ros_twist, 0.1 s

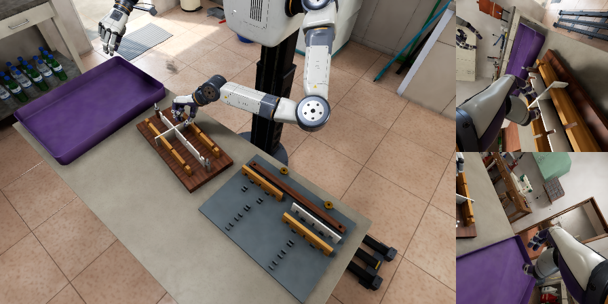R 485 -366 286, 45 -15 -88, 79 53 31, 37, tips 15 21 124, 24 72 125, 6 73 125, -10 40 66, -21 39 60. L 473 -30 115, 48 -4 -88, 7 100 -1, 24, tips 15 -27 124, 24 -66 125, 6 -67 126, -10 -40 62, -21 -39 57. Base. Camera 907 588 905, -44 -40 -80, -66 75 -1

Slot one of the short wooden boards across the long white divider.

right_twist: {linear: {x: 0.000, y: 0.000, z: 0.000}, angular: {x: 0.00, y: 0.00, z: 0.00}}
right_gripper: {position: 0.037}
right_thumb: {thumb_x: 0.000, thumb_y: 0.000, thumb_z: 0.000}
right_index: {index_x: 0.000, index_y: 0.000, index_z: 0.000}
right_middle: {middle_x: 0.000, middle_y: 0.000, middle_z: 0.000}
right_ring: {ring_x: 0.000, ring_y: 0.000, ring_z: 0.000}
right_little: {little_x: 0.000, little_y: 0.000, little_z: 0.000}
left_twist: {linear: {x: 0.015, y: 0.231, z: 0.034}, angular: {x: 0.01, y: 0.00, z: 0.72}}
left_gripper: {position: 0.026}
left_thumb: {thumb_x: 0.000, thumb_y: 0.000, thumb_z: 0.000}
left_index: {index_x: 0.000, index_y: 0.000, index_z: 0.000}
left_middle: {middle_x: 0.000, middle_y: 0.000, middle_z: 0.000}
left_ring: {ring_x: 0.000, ring_y: 0.000, ring_z: 0.000}
left_little: {little_x: 0.000, little_y: 0.000, little_z: 0.000}
cmd_vel: {linear: {x: 0.000, y: 0.000}, angular: {z: 0.00}}
